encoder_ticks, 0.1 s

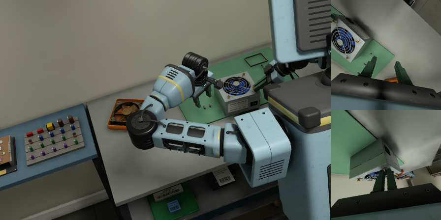R joints 105 31 -96 107 74 -37 12, 494 31 118, 23 68 -70, -93 36 4, 8. L joints 115 65 -85 121 -88 85 -97, 443 279 191, 13 -13 -98, -45 87 -17, 52. Torso joints 441. Base. Camera -572 575 1235, 69 -10 -71, -26 -96 -13
3238,2403,954,3268,2887,1628,2190,8,3354,2791,1081,3421,1051,3016,948,52,441,0,0,2048

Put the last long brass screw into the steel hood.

3238,2404,954,3268,2886,1628,2190,23,3354,2791,1081,3421,1051,3016,948,52,441,0,0,2048
